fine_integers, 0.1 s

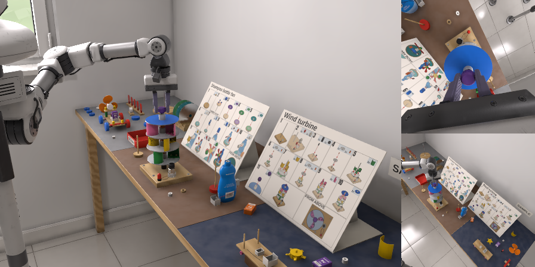R 719 -104 251, 0 0 -100, -77 63 0, 29. Base. Camera -275 -1141 698, 71 61 -35, 65 -76 0
71877,-10353,25086,13412,-28351,29,2898,0,0,0

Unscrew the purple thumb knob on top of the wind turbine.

71922,-10248,25086,20607,-23648,0,2307,4,11,0
